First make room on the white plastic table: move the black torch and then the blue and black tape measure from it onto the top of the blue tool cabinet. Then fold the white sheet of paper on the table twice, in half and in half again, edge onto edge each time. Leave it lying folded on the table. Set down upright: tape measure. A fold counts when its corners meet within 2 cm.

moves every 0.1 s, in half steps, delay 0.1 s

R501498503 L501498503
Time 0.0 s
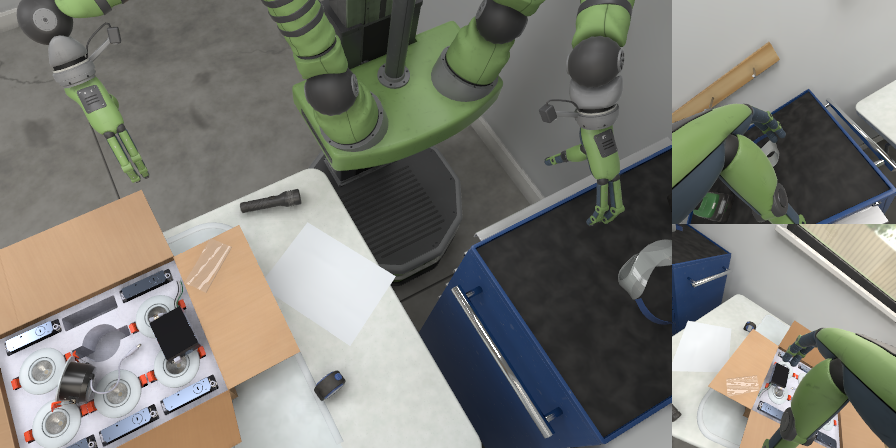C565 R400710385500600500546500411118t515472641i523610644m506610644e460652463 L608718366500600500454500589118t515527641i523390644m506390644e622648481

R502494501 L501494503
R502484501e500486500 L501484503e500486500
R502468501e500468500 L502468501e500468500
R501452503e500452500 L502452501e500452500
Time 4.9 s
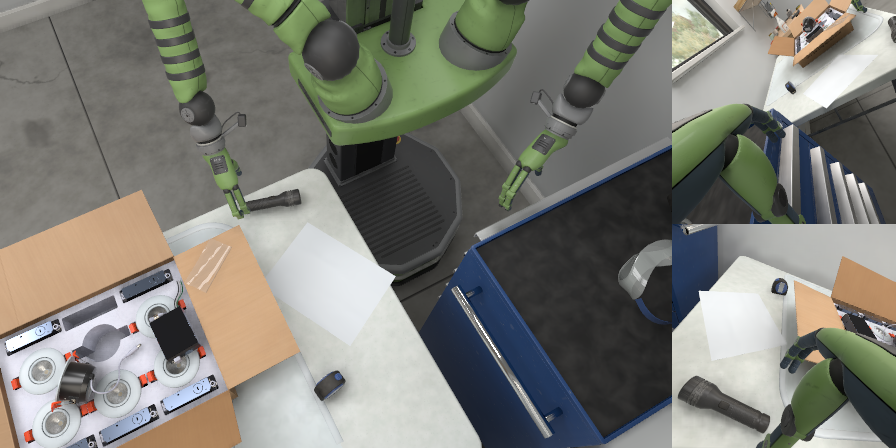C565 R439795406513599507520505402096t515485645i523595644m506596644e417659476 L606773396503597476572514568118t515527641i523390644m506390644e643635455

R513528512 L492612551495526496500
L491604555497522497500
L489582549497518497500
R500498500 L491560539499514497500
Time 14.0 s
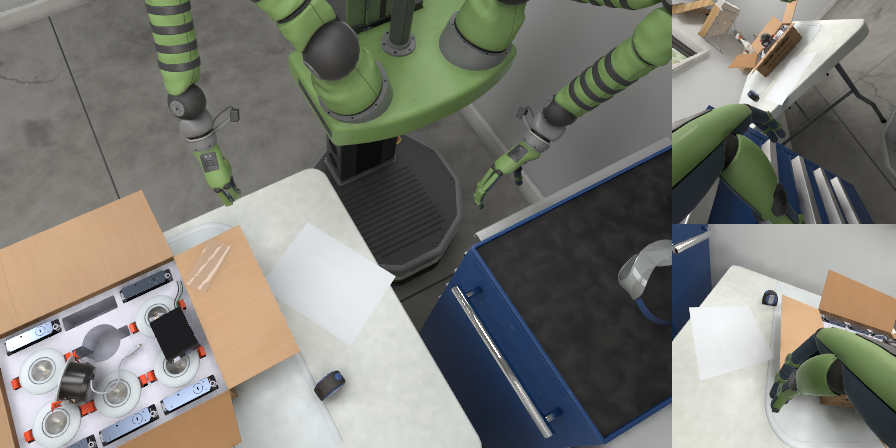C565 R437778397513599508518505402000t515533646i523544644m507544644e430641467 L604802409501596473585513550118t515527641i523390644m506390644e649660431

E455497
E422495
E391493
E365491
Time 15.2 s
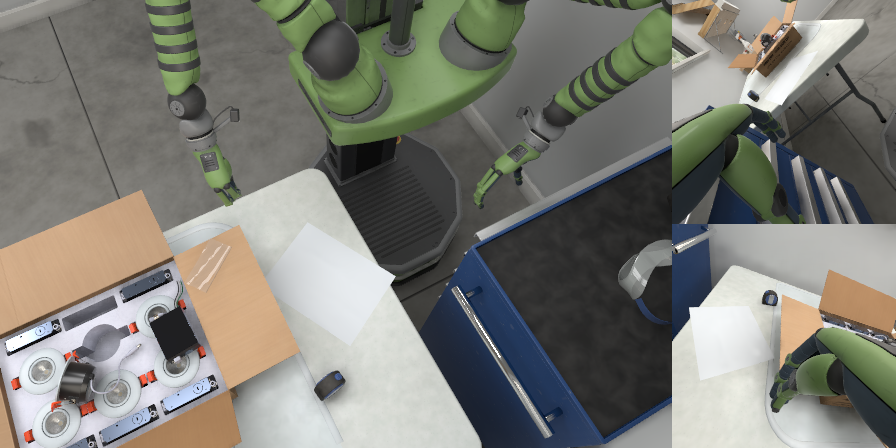C565 R437778397513599508518505402000t515533646i523544644m507544644e430641467 L604802409501596473585513550118t515527641i523390644m506390644e649660431

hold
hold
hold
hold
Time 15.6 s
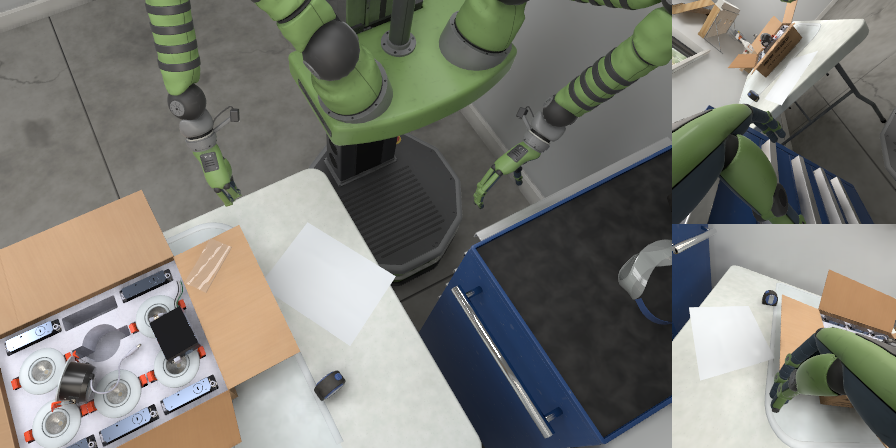C565 R437778397513599508518505402000t515533646i523544644m507544644e430641467 L604802409501596473585513550118t515527641i523390644m506390644e649660431

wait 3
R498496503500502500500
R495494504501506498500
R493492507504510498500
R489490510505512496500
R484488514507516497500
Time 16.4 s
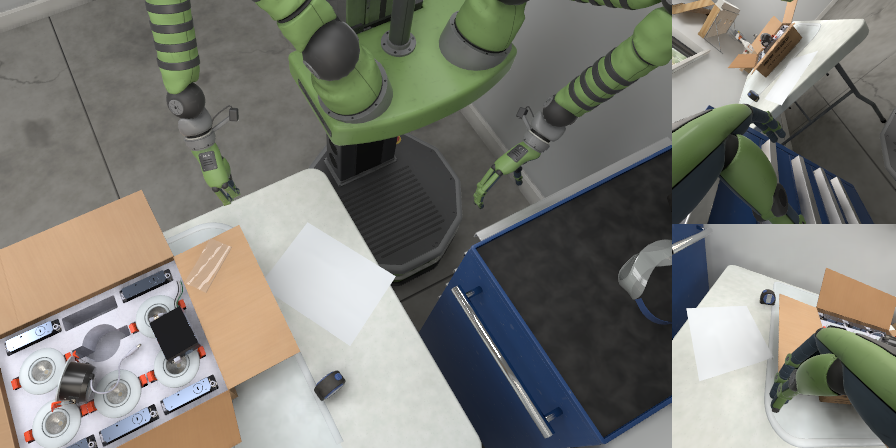C565 R436777398514599508515506401000t515533646i523544644m507544644e431640466 L604802409501596473585513550118t515527641i523390644m506390644e649660431

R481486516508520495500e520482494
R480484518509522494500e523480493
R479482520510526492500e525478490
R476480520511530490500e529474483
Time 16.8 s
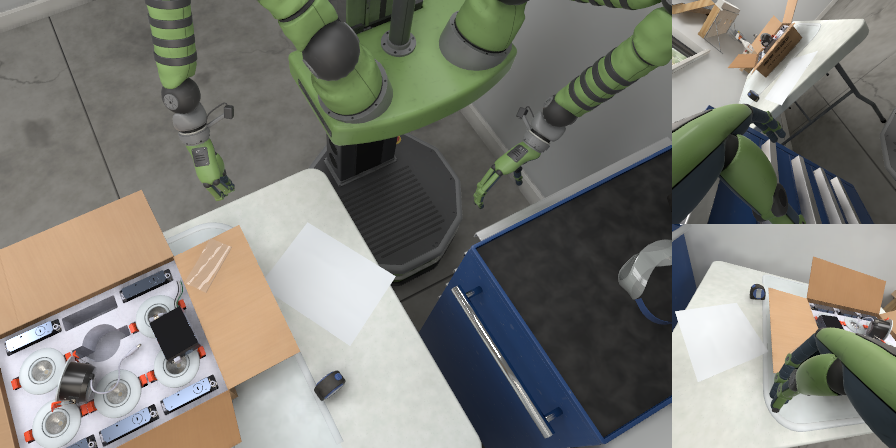C565 R433775401518598511504510401000t515533646i523544644m507544644e434636465 L604802409501596473585513550118t515527641i523390644m506390644e649660431

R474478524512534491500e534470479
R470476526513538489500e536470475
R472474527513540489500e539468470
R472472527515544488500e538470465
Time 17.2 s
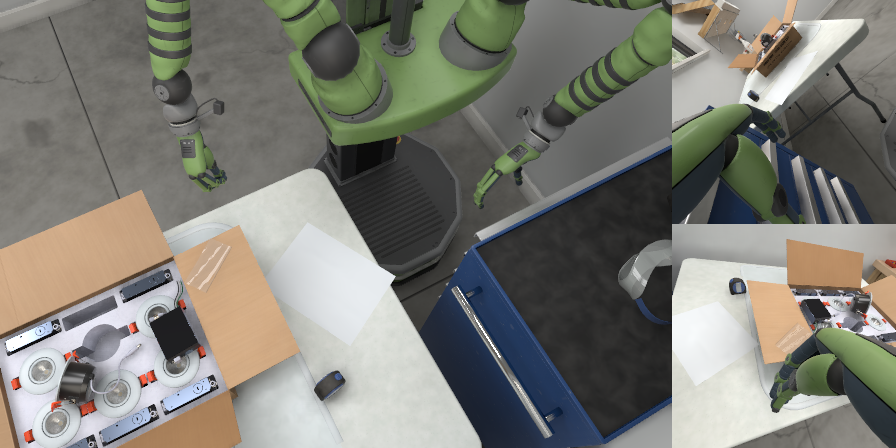C565 R429771404525596513487517402000t515533646i523544644m507544644e440631461 L604802409501596473585513550118t515527641i523390644m506390644e649660431

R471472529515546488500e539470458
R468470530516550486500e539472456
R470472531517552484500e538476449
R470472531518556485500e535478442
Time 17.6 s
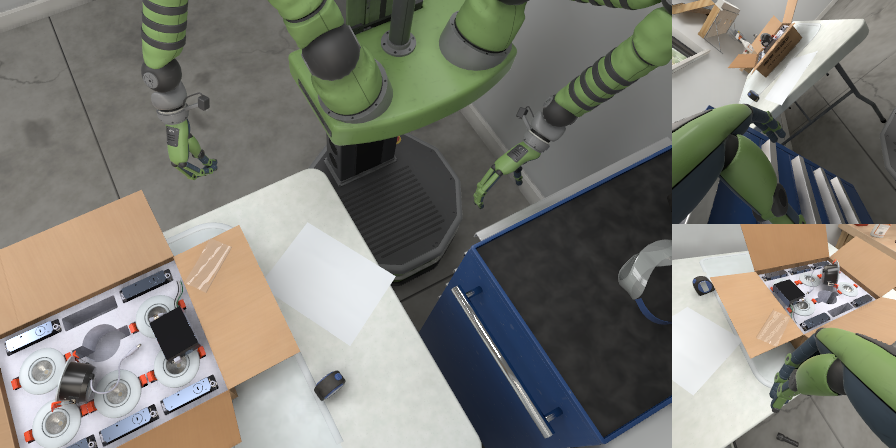C565 R424766409538592513460529413000t515533646i523544644m507544644e447626455 L604802409501596473585513550118t515527641i523390644m506390644e649660431

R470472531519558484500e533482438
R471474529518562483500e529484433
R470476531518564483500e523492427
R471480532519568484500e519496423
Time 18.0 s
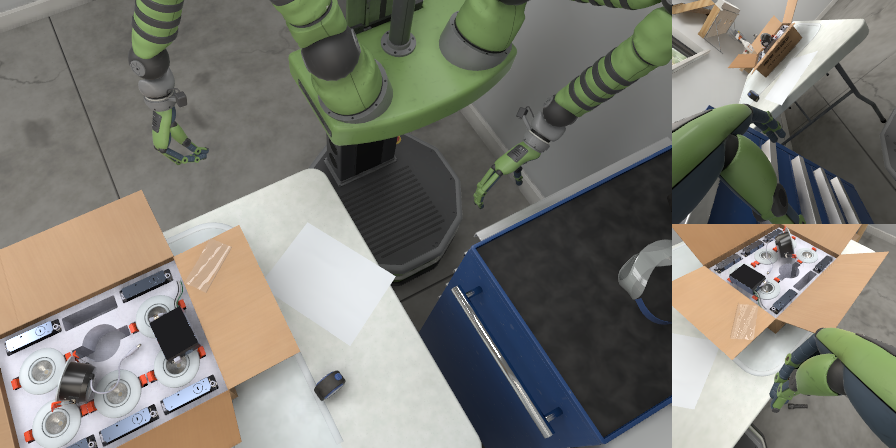C565 R419761414549587508438541433000t515533646i523544644m507544644e453622444 L604802409501596473585513550118t515527641i523390644m506390644e649660431

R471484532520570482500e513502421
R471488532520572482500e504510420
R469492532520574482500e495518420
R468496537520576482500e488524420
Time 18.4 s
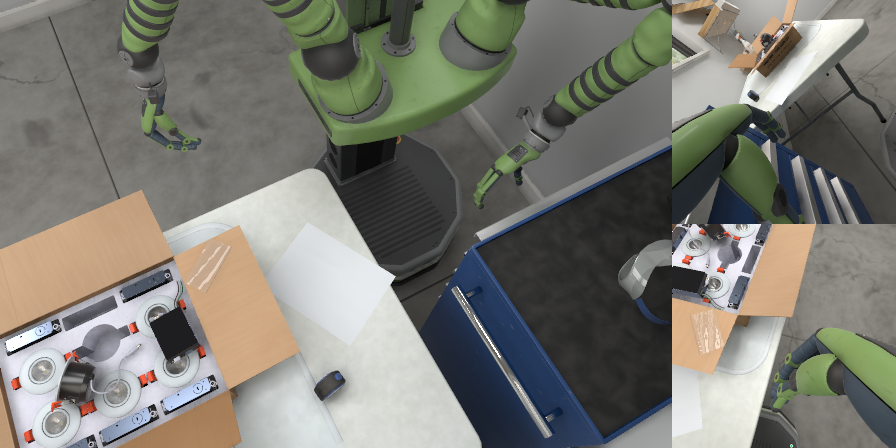C565 R414757419560580492422557475000t515533646i523544644m507544644e456623430 L604802409501596473585513550118t515527641i523390644m506390644e649660431

R469504540521578480500e480532422
R469510542521580480500e472538427
R470516545523582481500e465544431
R473520549523584481500e457548436
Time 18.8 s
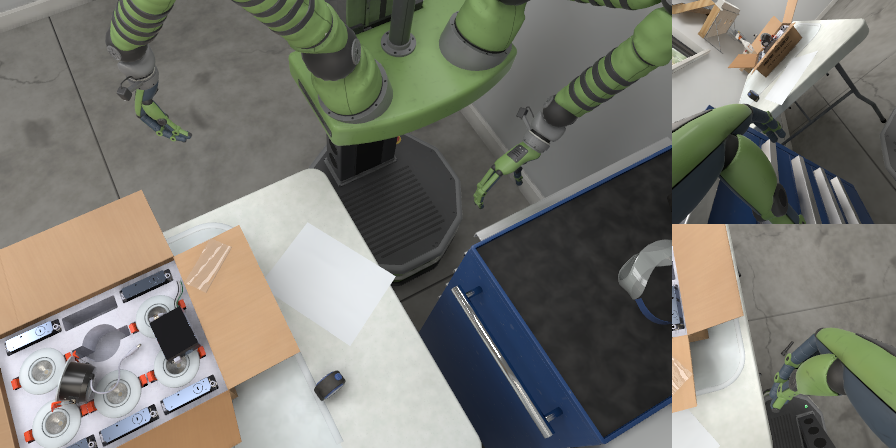C565 R408757424561575472428566521000t515533646i523544644m507544644e453628416 L604802409501596473585513550118t515527641i523390644m506390644e649660431

R474526554525584482500e450554444
R475532560526586481500e442560453
R478536566526586481500e437566461
R481540573526586481500e432570473
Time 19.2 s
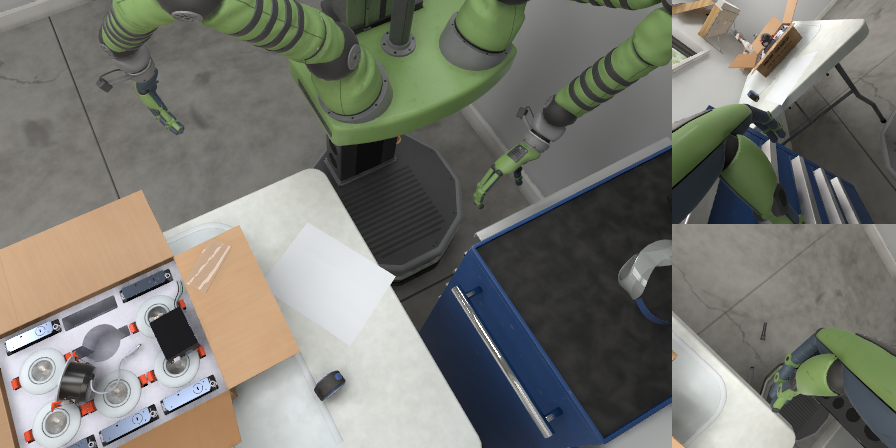C565 R402762432549574454459567562000t515533646i523544644m507544644e444637405 L604802409501596473585513550118t515527641i523390644m506390644e649660431

R487544579528586482500e430572483
R494548583528586482500e429574494
R499548586529586480500e428576503
R507550589529584480500e427578512
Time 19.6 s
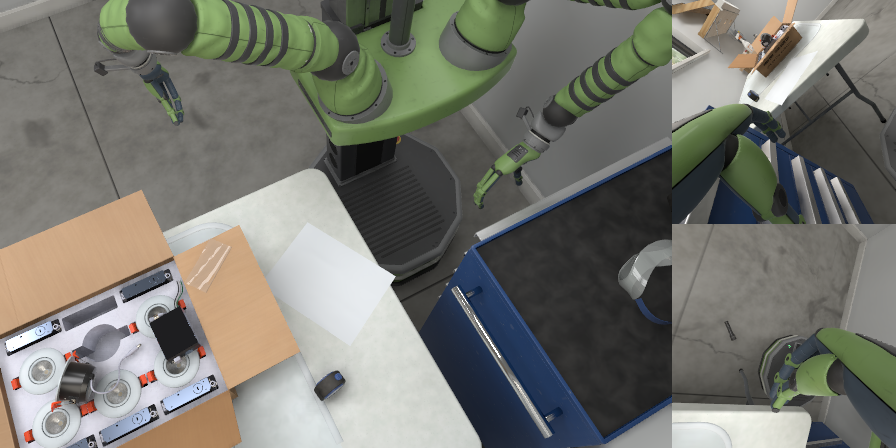C565 R398770445530577444508556582000t515533646i523544644m507544644e431650402 L604802409501596473585513550118t515527641i523390644m506390644e649660431

R512550592529582480500e428576522
R521552592529582480500e432576531
R527550594529580480500e434576539
R535550592528578477500e439574547
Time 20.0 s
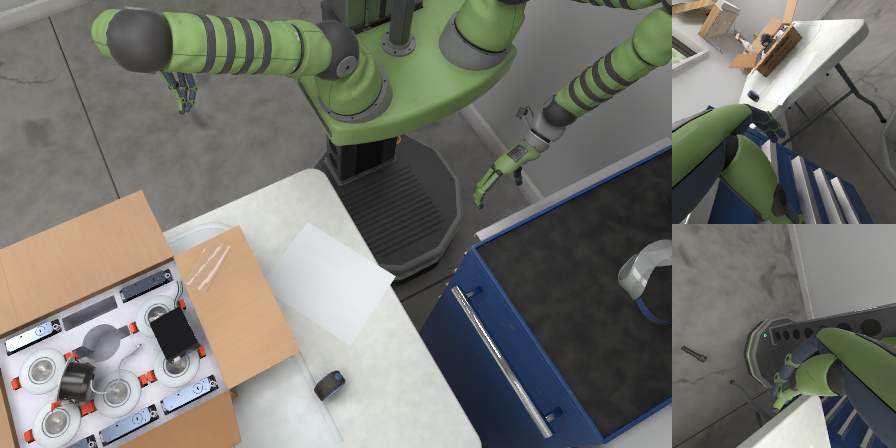C565 R399780461511584448556538573000t515533646i523544644m507544644e418664405 L603802409501596473585513550118t515527641i523390644m506390644e649660431

R541546591528574477500e443574552
R546546586528572477500e448570558
R549542581525568478500e455566559
R554540577524566477500e460560562
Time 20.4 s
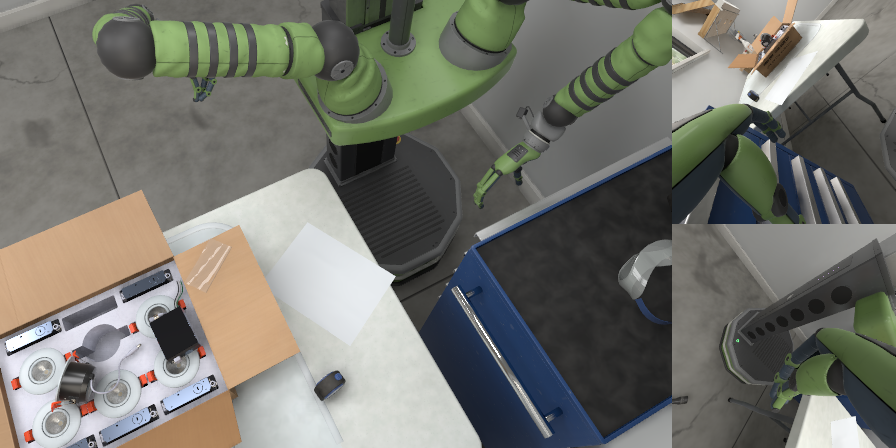C565 R405789478502592460589517543000t515533646i523544644m507544644e407678414 L604802409501596473585513550118t515527641i523390644m506390644e649660431

R557538572522562479500e465558565
R556534565522558479500e470556564
R558530559520554479500e476548563
R558528552518550478500e480546560
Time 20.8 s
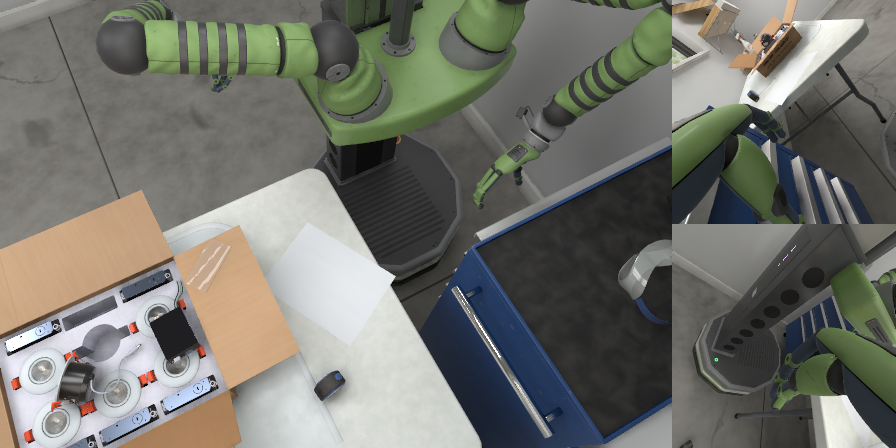C565 R415797492501597474600500505000t515533646i523544644m507544644e401688426 L603802409501596473585513550118t515527641i523390644m506390644e649660431

R555524548517546480500e484540561
R553522540514542481500e487538555
R549518535513538482500e490534550
R543516529512534484500e493530550
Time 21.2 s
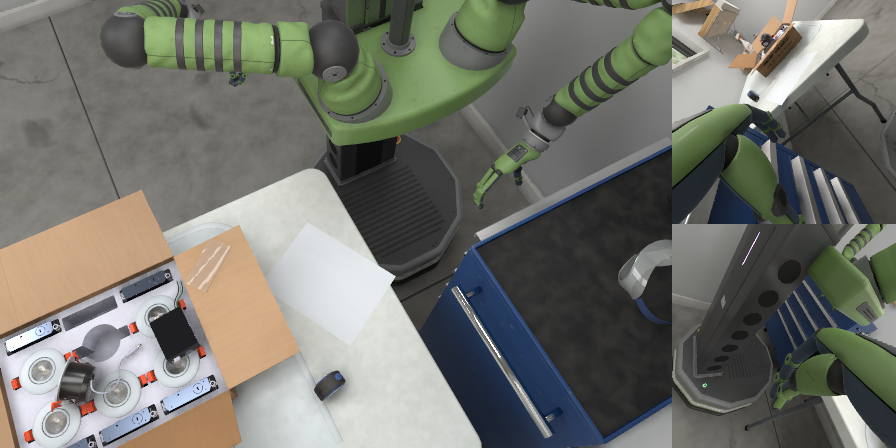C565 R424802500507598482597489478000t515533646i523544644m507544644e397696437 L603802409501596473585513550118t515527641i523390644m506390644e649660431

R538514526511530486500e495526539
R534510521507526488500e496522533
R528508515506520490500e498516529
R523506512504516493500
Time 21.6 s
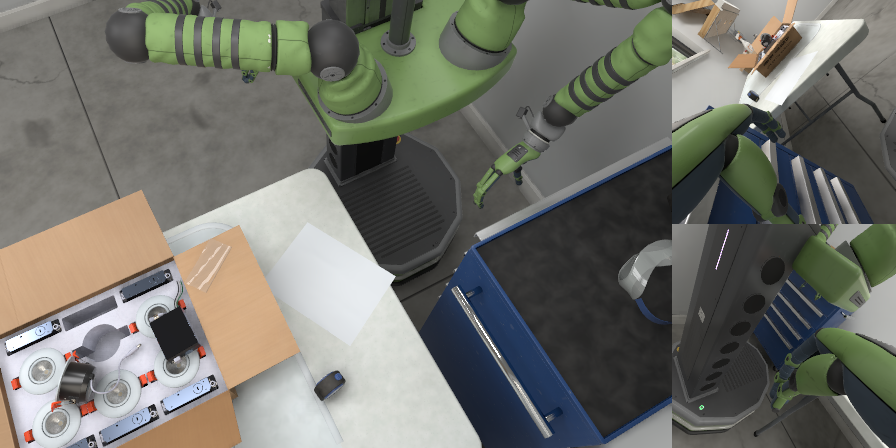C565 R432805506514598488588482457000t515533646i523544644m507544644e396701445 L603802410501596473585513550118t515527641i523390644m506390644e649660431

R516504508503510495500
R510502506502506497500
hold
hold
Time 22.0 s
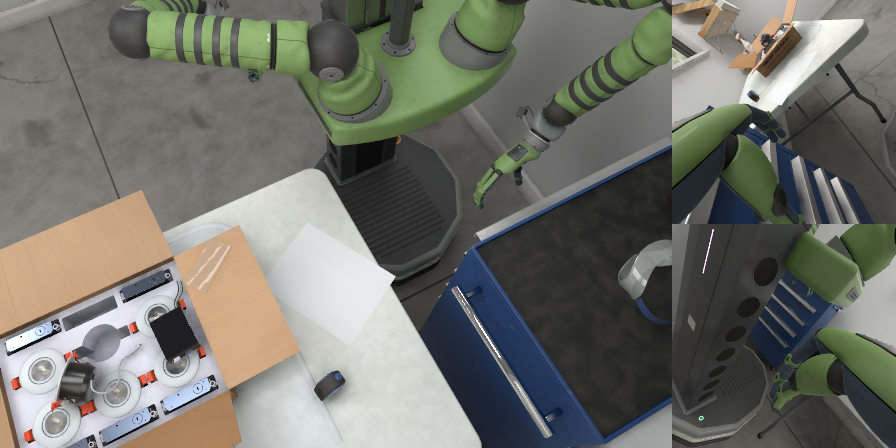C565 R436806508517598489583479448000t515533646i523544644m507544644e396703448 L604802410501596473585513550118t515527641i523390644m506390644e649660431

hold
R502502501 L502502501
R502510501e499510502 L502512501e500512500
R502524501e499524502 L502524501e500524500
R502538501e500538500 L502538501e500540500
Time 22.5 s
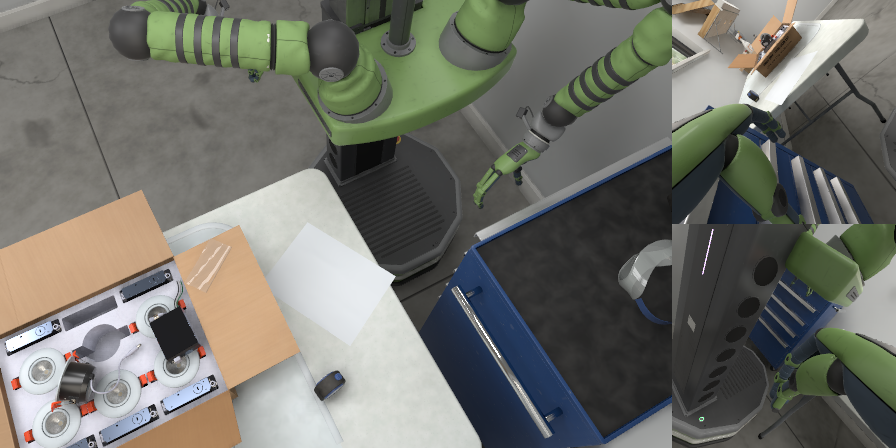C565 R436807508518598489583479448000t515533646i523544644m507544644e396704449 L603802410501596473585513550118t515527641i523390644m506390644e649660431

R502550501e499550502 L502550501e500550496
R502558501e499556502 L502560501e502560492
R502558501e499556502 L502560501e501560494
R502552501e500552500 L502552501e501554498
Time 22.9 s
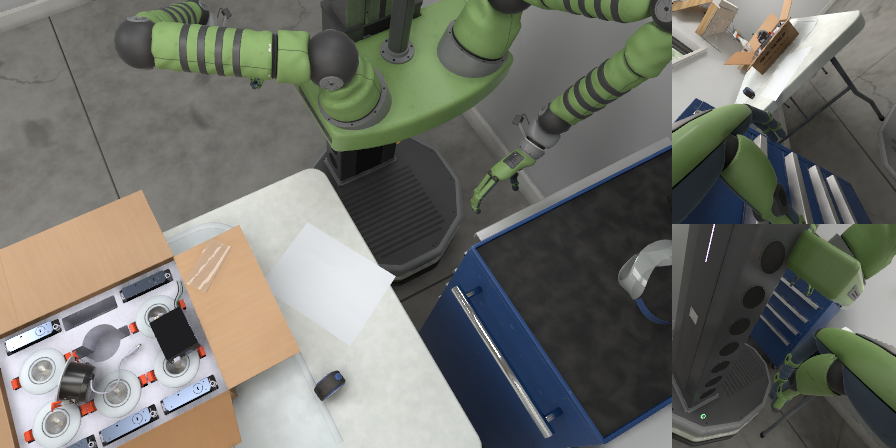C565 R436815508518598489583479448000t515533646i523544644m507544644e396712449 L604811410501596473585513550118t515527641i523390644m506390644e649669430

R502548501e500550500 L500548500e500550500
R502544501e500546500 L500544500e499546502
R501546498e500548500 L502546501e500548500
R500544500e500544500 L502544501e499544502
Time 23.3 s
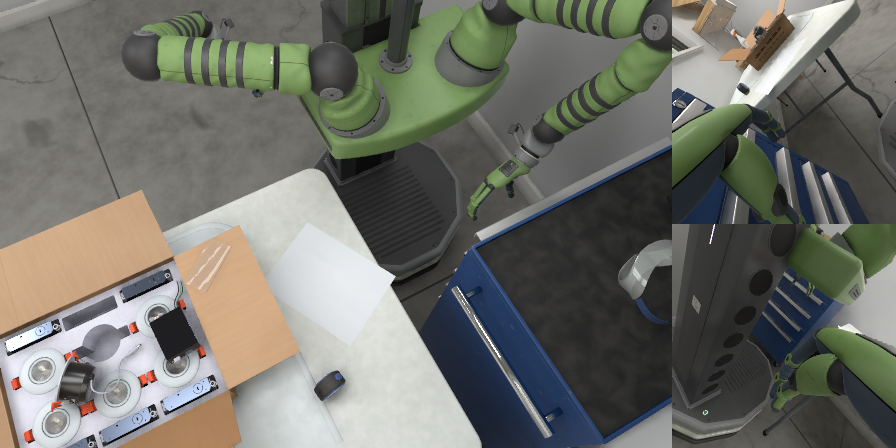C565 R436824508518598489583479448000t515533646i523544644m507544644e396722449 L604820409501596472585513550118t515527641i523390644m506390644e649679429

R500544500e500546500 L502546501e500546500
R502544501e500546500 L502546501e500548500
R502544501e500546500 L502546501e500546500
R502546501e500548500 L502546501e500548500
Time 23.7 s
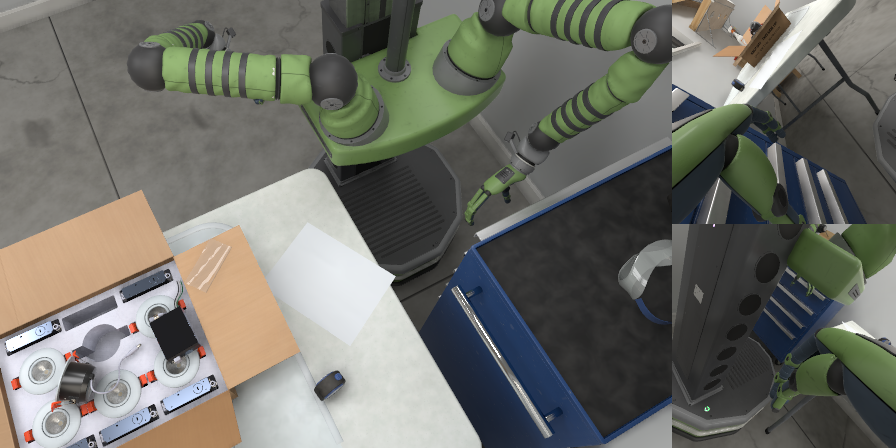C565 R436833508518598489583479448000t515533646i523544644m507544644e396730449 L604829409501596473585513550118t515527641i523390644m506390644e649687429

R502546501e500548500 L500546500e500546500
R502544501e500546500 L500544500e499546502
R502542501e500544500 L502544501e499544502
R500536500e501540498 L502538501e499538506
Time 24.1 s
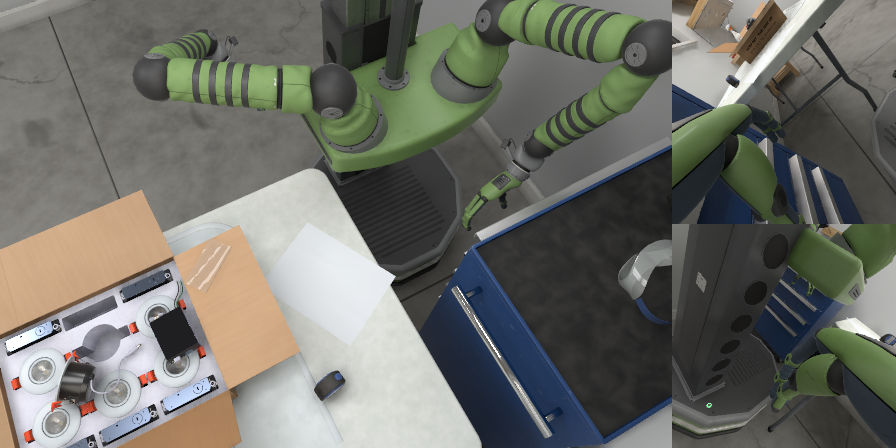C565 R436841508518598489583479448000t515533646i523544644m507544644e396739449 L604837409501596473585513550118t515527641i523390644m506390644e649696429

R500526500e501530498 L501526503e499526509
Re501516498 Le498512508
hold
R502500501
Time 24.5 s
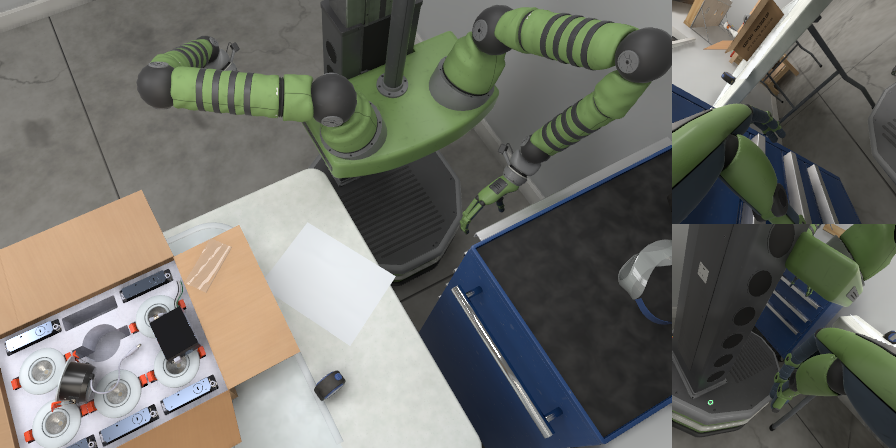C565 R436847508518598489583479448000t515533646i523544644m507544644e396745449 L603843410501596473585513550118t515527641i523390644m506390644e649701431

hold
L503502499
hold
hold
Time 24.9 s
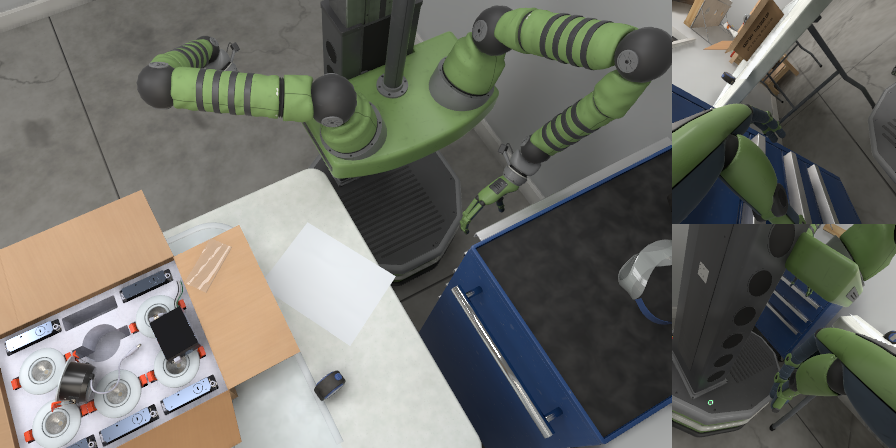C565 R436847508518598489583479448000t515533646i523544644m507544644e396745449 L604843410501596473585513550118t515527641i523390644m506390644e649701431

R501502503500498500500
R503508507497490498500
R507518511494480499500
R508530517488468497500e499522506
R510540522484456495500e499526506
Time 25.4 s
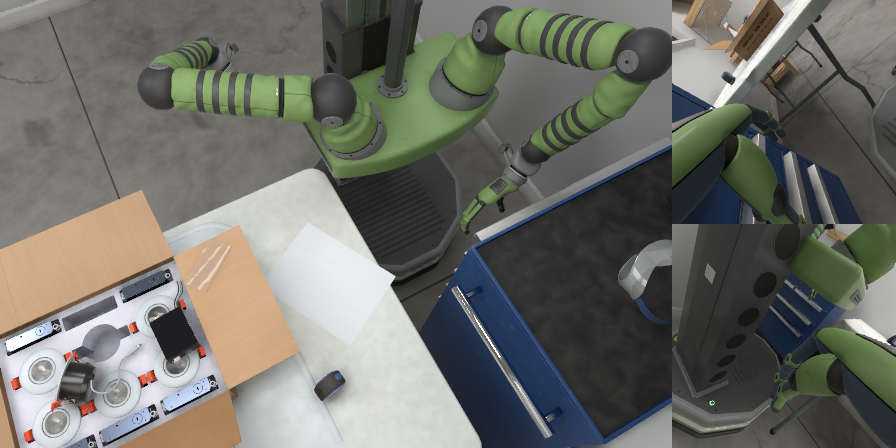C565 R437849509519597488585478453000t515533646i523544644m507544644e396746449 L604843410501596473585513550118t515527641i523390644m506390644e649701431

R508550529480446495500e499534506
R508562533475434494500e499544506
R504574535467424492500e500552512 L500500500
R499588537460414492500e502558513
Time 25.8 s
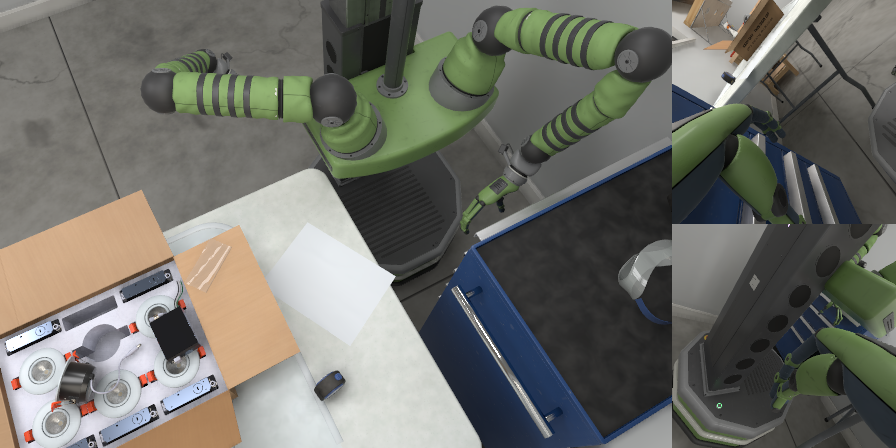C565 R439857513527595484594471485000t515533646i523544644m507544644e396752450 L604843410501596473585513550118t515527641i523390644m506390644e649701431

R491600537453406492500e504564509
R482612533446400493500e506570506
R473628526440394491500e509574512
R465640516434388490500e512578512
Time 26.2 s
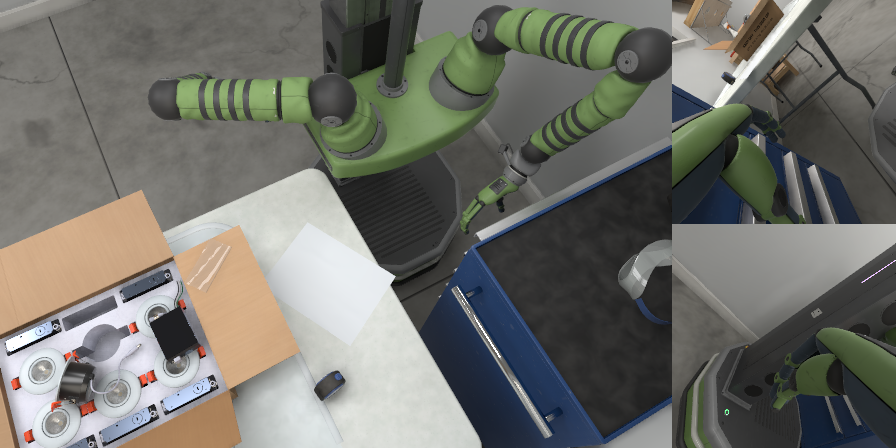C565 R439871519541589478587469538000t515533646i523544644m507544644e396764453 L603843409501596473585513550118t515527641i523390644m506390644e649701431

R456652503426384490500e516578512
R447662487424380491500e519582511
R439670470421376492500e523582512
R432674449421374494500e526582511
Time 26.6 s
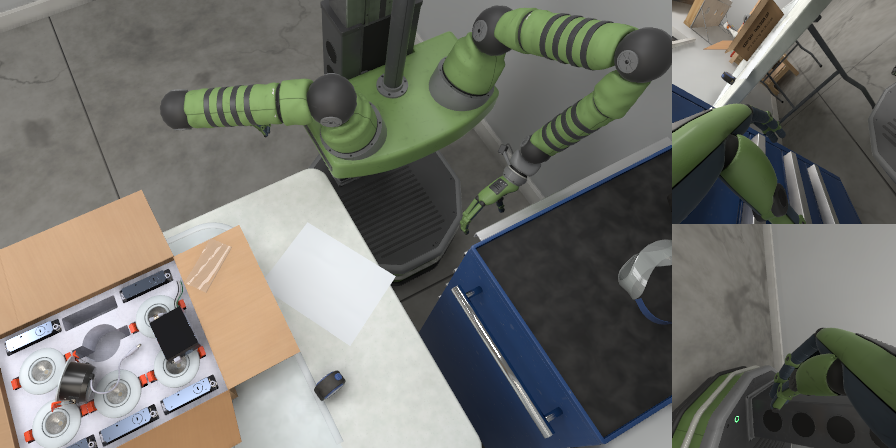C565 R432900521566573480529501596000t515533646i523544644m507544644e399778456 L604843409501596473585513550118t515527641i523390644m506390644e649701431

R428672433422374497500e530582509
R426666415425376501500e533580508
R424656402430378504500e535578507
R424644390435380510500e537574509
